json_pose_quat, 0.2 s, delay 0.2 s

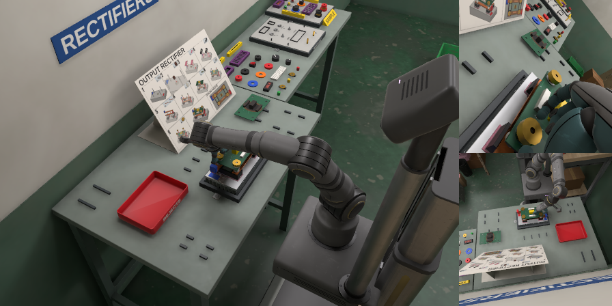R 462 1 104, 0 0 -100, -2 -100 0, 22, tips 13 16 91, 14 64 92, 5 36 58. Base. Camera -10 775 1032, 35 -61 -71, -87 -49 0
{"arm": {"position": [0.462, 0.001, 0.104], "rotation": [0.000, -1.000, 0.012, 0.001], "gripper": 0.022, "thumb": [0.013, 0.016, 0.091], "index": [0.014, 0.064, 0.092], "middle": [0.005, 0.036, 0.058]}, "base": [0.000, 0.000, 0.000]}

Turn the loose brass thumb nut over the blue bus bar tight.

{"arm": {"position": [0.464, 0.002, 0.102], "rotation": [0.001, -0.870, -0.492, 0.003], "gripper": 0.020, "index": [0.014, 0.063, 0.092], "middle": [0.005, 0.036, 0.061]}}
